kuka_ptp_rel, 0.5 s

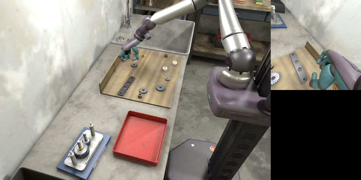R joints 67 60 58 91 -22 31 -36, 575 -157 999, -6 16 -98, 93 36 0, 18, tips 17 24 106, 17 70 107, 6 43 74, -10 40 66, -22 39 59. Torso joints 772. Base. Camera 357 810 1697, 13 -72 -68, -98 -20 1

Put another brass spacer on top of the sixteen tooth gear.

PTP_REL {A1 6.34, A2 9.38, A3 0.89, A4 -13.24, A5 -0.90, A6 10.66, A7 -12.01}
GRIP(18.9)
